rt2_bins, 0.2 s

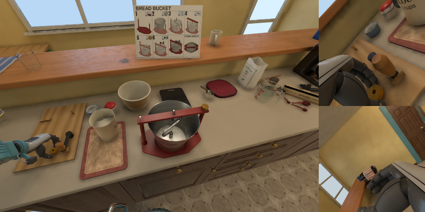R 506 -446 530, 99 0 -14, 0 -100 0, 40, tips 15 19 124, 21 74 125, 4 74 125. L 335 514 28, 0 0 -100, -99 -14 0, 38, tips 15 -20 125, 24 -73 125, 6 -74 125. Base. Head 5 46. Camera 113 7 590, 70 6 -72, 8 -100 0

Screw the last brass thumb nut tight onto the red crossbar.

0 128 128 128 128 128 128 148 128 128 128 128 128 128 128 128 128 128 128 128 128 128 128 173 128 123 128 128 132 128 128 132 128 128 128 128 128 128
